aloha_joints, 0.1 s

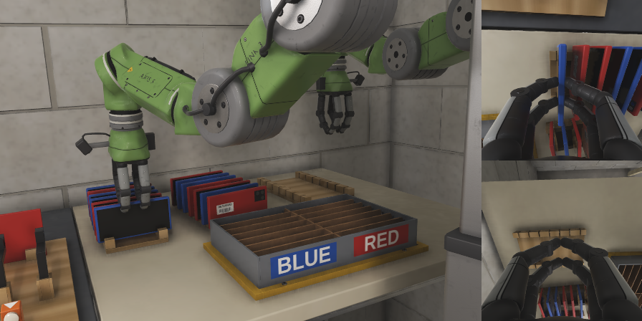R joints 19 -17 81 48 122 146 -65, 472 -333 171, 0 0 -100, -98 22 0, 0, tips 18 -8 146, 18 5 146, -18 7 146, -18 -6 146. L joints 5 -16 56 68 47 -126 -154, 499 227 86, 11 -3 -99, 97 -23 11, 4, tips 18 10 146, 18 -11 146, -18 -11 146, -18 10 146. Torso joints 813. Base. Camera -255 531 317, 78 -59 -20, -61 -79 -4
[0.093, -0.279, 0.971, 1.180, 0.812, -2.197, -2.686, 0.03, 0.018, 0.010, 0.146, 0.018, -0.011, 0.146, -0.018, -0.011, 0.146, -0.018, 0.010, 0.146, 0.336, -0.304, 1.406, 0.846, 2.126, 2.543, -1.132, 0.00, 0.018, -0.008, 0.146, 0.018, 0.005, 0.146, -0.018, 0.007, 0.146, -0.018, -0.006, 0.146, 0.813, 0.000, 0.000, 0.000]

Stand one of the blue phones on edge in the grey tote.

[0.093, -0.306, 1.098, 1.163, 0.905, -2.338, -2.591, 0.00, 0.018, -0.011, 0.135, 0.018, 0.019, 0.128, -0.018, 0.019, 0.128, -0.018, -0.019, 0.129, 0.337, -0.305, 1.406, 0.847, 2.126, 2.542, -1.133, 0.00, 0.018, -0.005, 0.144, 0.018, 0.001, 0.144, -0.018, 0.004, 0.144, -0.018, -0.002, 0.144, 0.813, 0.000, 0.000, 0.000]
